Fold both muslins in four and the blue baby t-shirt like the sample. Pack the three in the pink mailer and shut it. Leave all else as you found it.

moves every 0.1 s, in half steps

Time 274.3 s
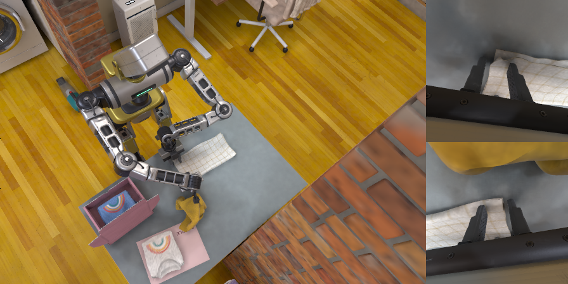C565 R500886373486594531416505447034e439815366 L486886395522594474584495554035e537835445

L502510502
R502506502500500500491 L502506502500500500492
R504506501 L502506502
R504506501500500500494 L502506502500500502493
R505506503 L503506504
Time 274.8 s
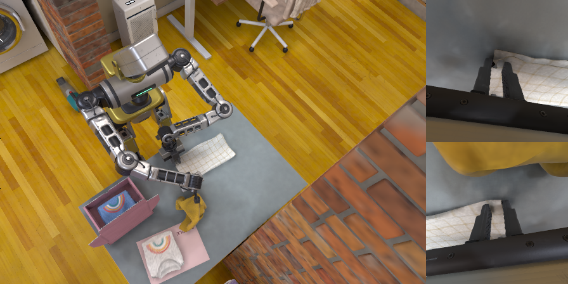C565 R501886374486594531416505446020e440816367 L487886396522594474584495554018e538835445

R505506503500500500494 L502506502502500502496
L505506503
R502508502500500500495 L505506503500500500495
R505508503 L505506503500500500500
R505508503500500500494 L505508503502500500496
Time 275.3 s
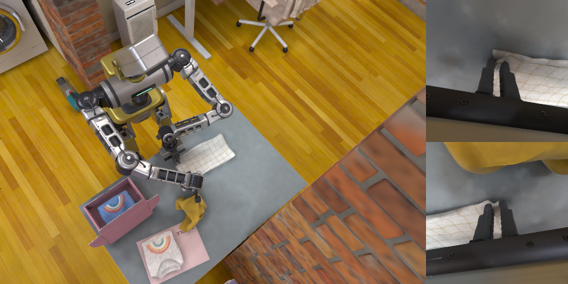C565 R502885374486594531416505446010e440816368 L487886396522594474584495554005e538835446

L507508503
R502508502500500500495 L507508505
R505508503500500500495 L507508505
L507508505
R504508501
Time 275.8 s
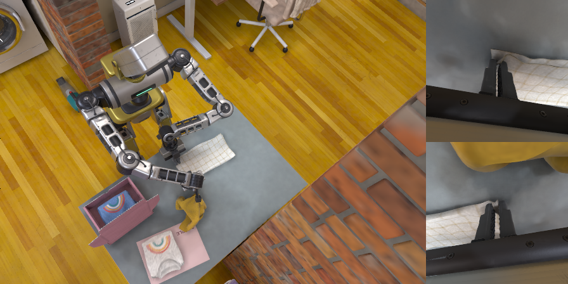C565 R502885375486594531416505446009e441816368 L488886397522594474584495554005e539835447

hold
hold
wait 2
L507504503502500500508
L507500503502500500521
L504496501
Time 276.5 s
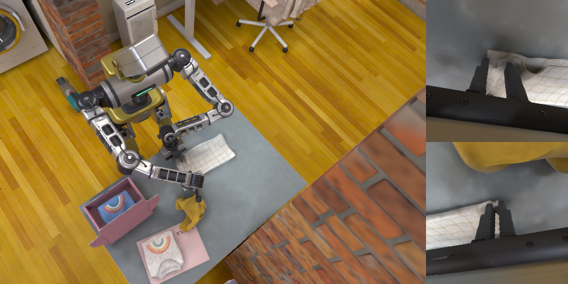C565 R503885375486594531416505446008e441816368 L489885397522594474584495554026e539835447

L500494502
L497494507498500502500
L494496511497500505504
L492498513497500507500
L494500511497500507500
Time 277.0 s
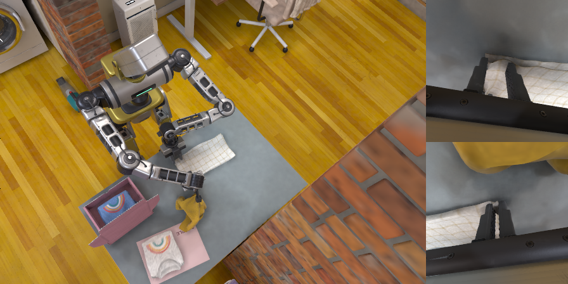C565 R503886375486594531416505446008e441816368 L487884399519594472584499554030e540835448

L497504507
L500508502
L500510500e502496498
L500510500500500500495e502498500
L502506500
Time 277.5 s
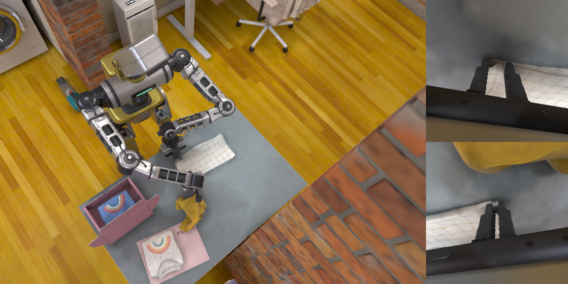C565 R503886375486594531416505446008e441816368 L487886400518594472584500554025e541835449

L502504502500500500494
hold
L502506502500500502495
hold
L502504502502500500496
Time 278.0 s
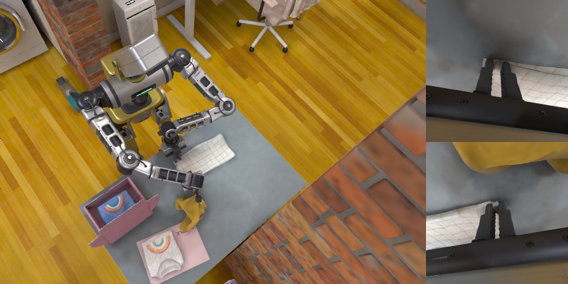C565 R503886375486594531416505446008e441816368 L488886400518594471584500554010e541835450

L502504502502500500500
L502506502500500500497
hold
L502504502500500500495
L505506503
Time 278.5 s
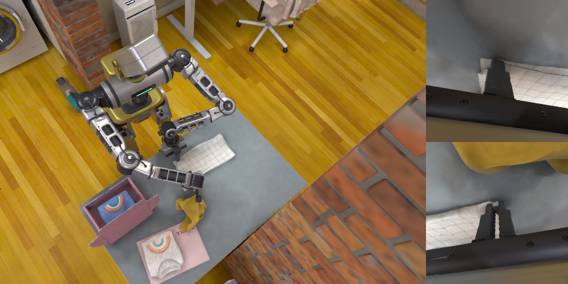C565 R503886375486594531416505446008e441816368 L488886401518594471584500554000e542835450

hold
hold
hold
R500500502 L503494504502500500510
R500494502 L501484504502500500520
R500490502e500486498 L498478500
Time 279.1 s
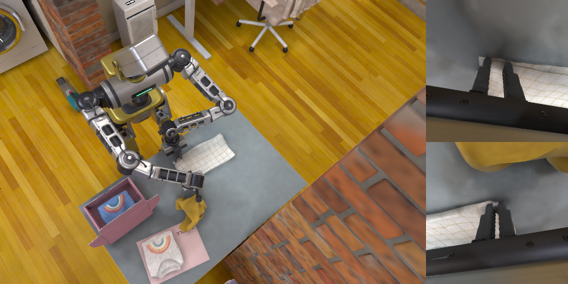C565 R503885375486594531416505446008e441816368 L488884401518594471584500554020e542835451

R500488500 L498478498502502500500
R500488500 L498482498508512501500
R500490500 L496488499512522502505
R500490498 L495490497515526504500
R500490498 L498490498515528504500
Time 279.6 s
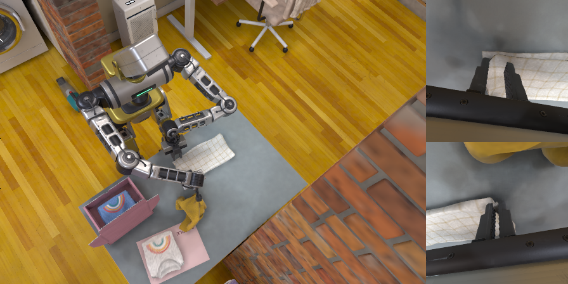C565 R503882375486594531416505446008e441813368 L487880401513596477591498541025e543831449

R500492500 L498492498514528502500
R500492500 L498492498514528502504
R502492498 L498492498514528502500
R502494498 L498494498514526502503
R502494500 L498496498516526502500
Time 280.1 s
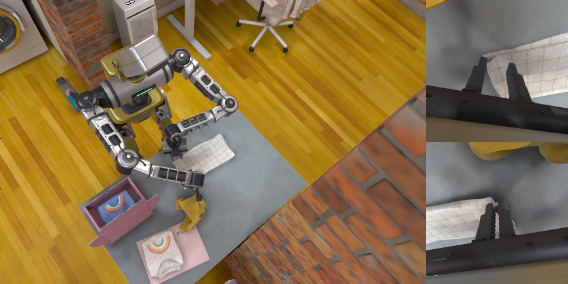C565 R503880374486594531416505446008e441812368 L487877400506599488599496516032e543828447

L498496498516528502500
R500496500 L498498498515528504500e496486488
L498498498513524504500
R502498498 L498500498508516501500
L498500500504506499503
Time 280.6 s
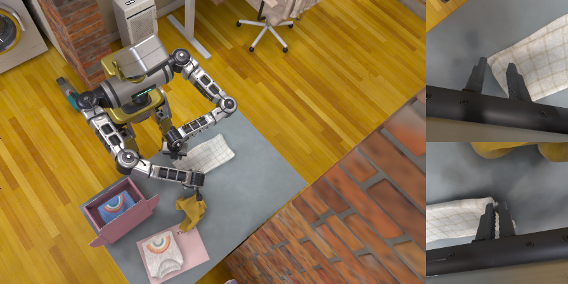C565 R503879374486594531416505446008e441812367 L486877400503600499600497492032e541825444

R500500500
hold
hold
hold
R500500500503500504500 L505512491500502500500
R500500500507500505500 L508522485500504500497
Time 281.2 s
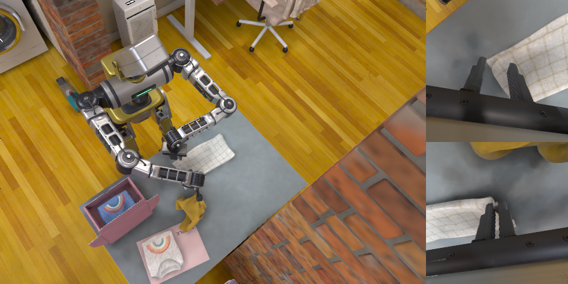C565 R503879374485594532416505446008e442812368 L486878399503600500600497492035e541825444

R500502500509500507500 L508526483500506500500
R500502500509500505500 L506524483498506498500
L502524490498504498500
R498500500500500502500 L501522496500502500500
L500522498
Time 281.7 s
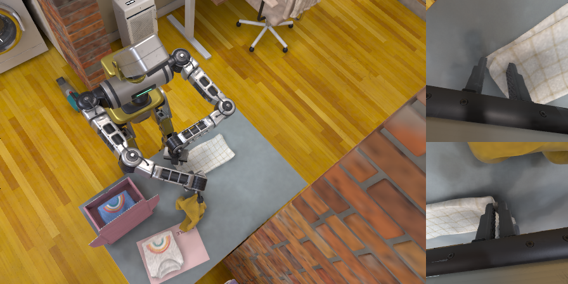C565 R503879374482591537416505447008e444814370 L488884396504600500599496488032e540828444

L500520500500500500495
L500512500
L502506502500500500494
L504506501
L506506501500500500496
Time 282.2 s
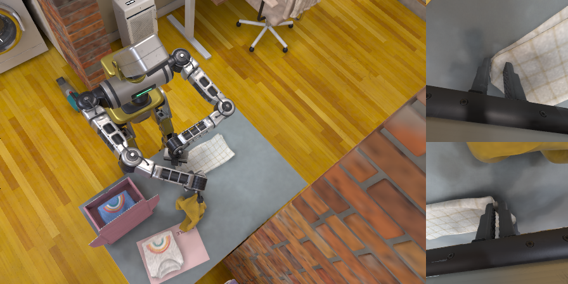C565 R503879374482591537416505447008e444814370 L487886396503600499599497487022e540829444

hold
L504506501502500498495
L506506501
L504506501500500500496
L506506501500498500500
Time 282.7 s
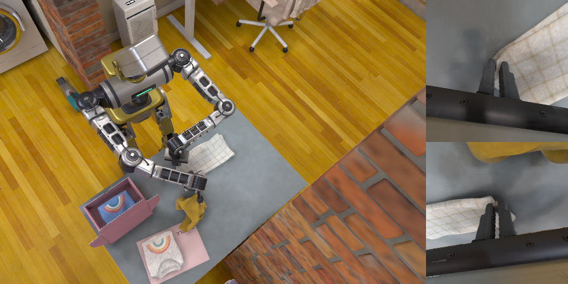C565 R503879374482591537416505447008e444814370 L488886396503600499599496487009e540829444

L504506501502498500497
L504506501502500500500
L504506501
hold
hold
L504506501
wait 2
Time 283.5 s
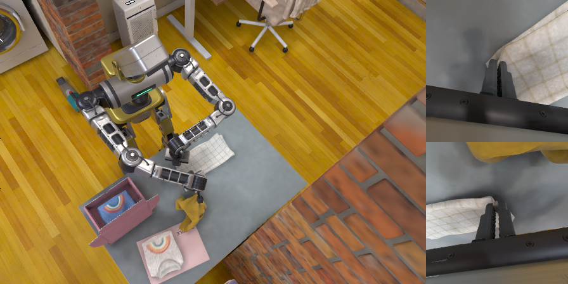C565 R503879374482591537416505447008e444814370 L489886396503600499599497487003e540829445

R502498500498500500500 L504496501491490497500
R502496502496502501500 L506484501481480497500
R503494504496504501500 L507476503477476497500
R501490504496502501500 L505472503477478497500
R503488504494502501500 L507470503479478497500
